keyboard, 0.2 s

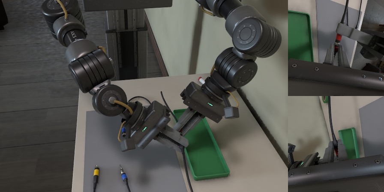R 90 512 438, 82 55 -15, -56 82 -7, 12. L 95 512 488, -57 80 -19, -82 -57 3, 11. Camera 634, 0 63 77, 100 0 0

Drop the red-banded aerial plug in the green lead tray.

R> x12 L> a1 f2 w13 x11
